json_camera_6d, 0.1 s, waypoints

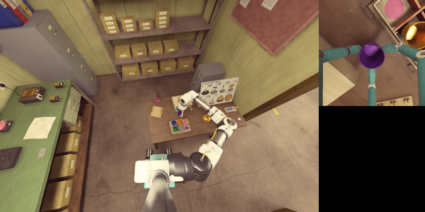R 225 77 1160, 1 47 88, -86 45 -24, 45, tips 0 -29 199, 25 14 199, -25 14 199. Base. Camera 1940, 0 -47 -88
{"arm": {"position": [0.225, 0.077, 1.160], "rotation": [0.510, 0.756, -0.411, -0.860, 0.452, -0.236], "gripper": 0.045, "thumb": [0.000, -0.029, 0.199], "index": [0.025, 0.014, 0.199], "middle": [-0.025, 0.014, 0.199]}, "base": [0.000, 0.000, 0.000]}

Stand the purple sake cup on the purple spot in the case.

{"arm": {"position": [0.247, 0.091, 1.078], "rotation": [0.503, 0.760, -0.411, -0.864, 0.445, -0.235], "gripper": 0.030, "thumb": [0.000, -0.018, 0.197], "index": [0.011, 0.006, 0.195], "middle": [-0.011, 0.006, 0.195]}, "base": [0.000, 0.000, 0.000]}
